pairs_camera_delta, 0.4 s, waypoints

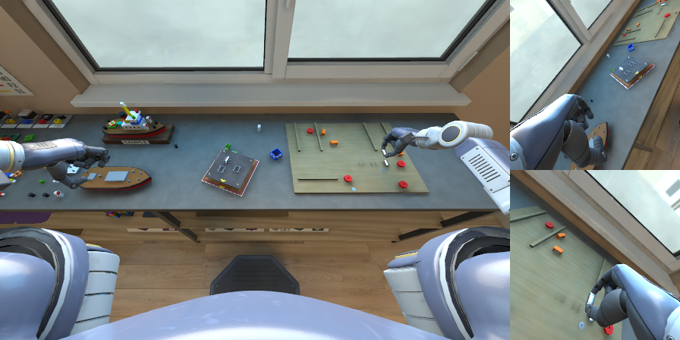R 497 -73 672, 0 52 85, -1 -85 52, 10, tips 15 29 124, 16 63 125, 7 45 63, -10 43 56, -22 42 51. L -419 11 466, 1 54 84, -48 74 -47, 21, tips 17 -22 107, 17 -72 108, 6 -43 74, -10 -40 66, -21 -39 60. Base. Head 0 57. Camera 631, 0 -54 -84

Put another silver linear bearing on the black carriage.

R: position x=-3 y=-1 z=-1 rotation rx=+0.1 ry=+0.2 rz=+0.0 grip=-10 thumb thumb_x=+1 thumb_y=+10 thumb_z=-2 index index_x=+1 index_y=-9 index_z=-3 middle middle_x=+0 middle_y=+0 middle_z=+1 ring ring_x=+0 ring_y=-1 ring_z=+0 little little_x=+0 little_y=+0 little_z=+0 | L: position x=-4 y=+1 z=+1 rotation rx=+0.0 ry=+0.2 rz=-0.1 grip=+1 thumb thumb_x=+0 thumb_y=+0 thumb_z=+0 index index_x=+0 index_y=+0 index_z=+0 middle middle_x=+0 middle_y=+0 middle_z=+1 ring ring_x=+0 ring_y=+0 ring_z=+0 little little_x=+0 little_y=+1 little_z=-1 | base forward=+1 left=+69 turn_left=+0.0
